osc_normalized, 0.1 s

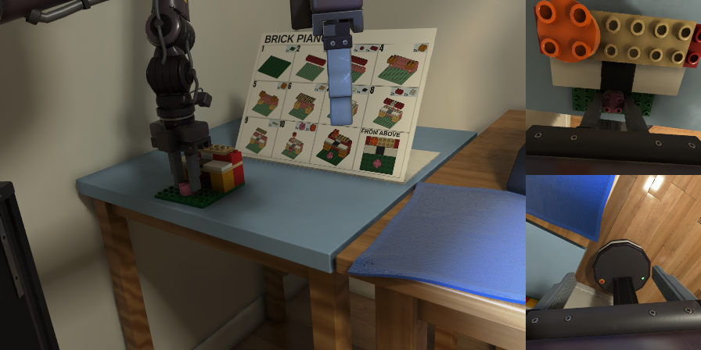R 373 44 1008, 0 0 -100, 0 -100 0, 110. L 86 378 790, 0 0 -100, 87 -48 0, 30. Base. Camera 360 -494 1129, -13 93 -35, 99 11 -9

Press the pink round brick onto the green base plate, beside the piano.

[-0.001, -0.002, 0.001, 0.000, 0.000, 0.000, -1.00, 0.000, -0.002, -0.022, 0.000, 0.000, 0.000, 1.00, 0.000, 0.000, 0.000]
